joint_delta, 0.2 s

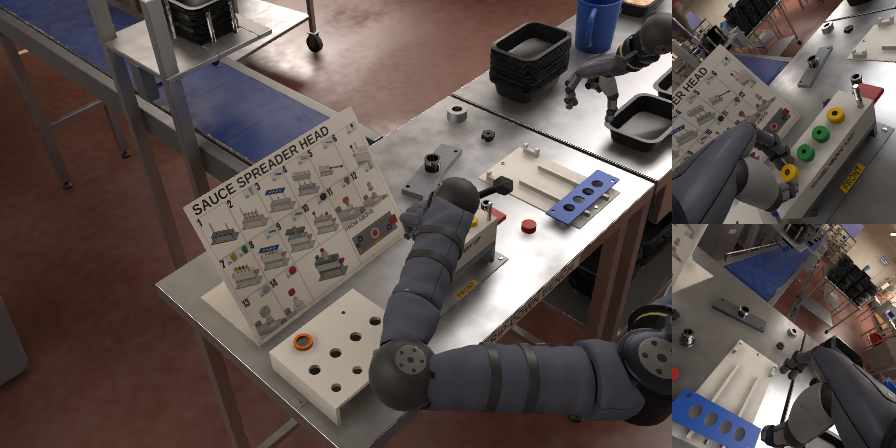R joints 130 76 -97 120 86 -88 48, 454 -335 217, 1 0 -100, 100 -8 1, 70, tips 15 4 125, 24 89 126, 6 89 126, -10 41 66, -21 39 60. L joints 104 48 -86 117 78 -72 49, 508 119 137, -1 -2 -100, -92 40 0, 18, tips 15 -29 125, 24 -63 126, 6 -63 126, -10 -43 56, -22 -41 51. Torso joints 625. Base. Camera -92 907 1070, 56 -51 -66, -73 -68 -9

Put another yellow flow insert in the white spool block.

R446540481576443549542501t500500500i500500500m500500500r500500500l500500500 L504500505493511498486505t500502500i500496500m500496500r500500500l500500500 B500500500
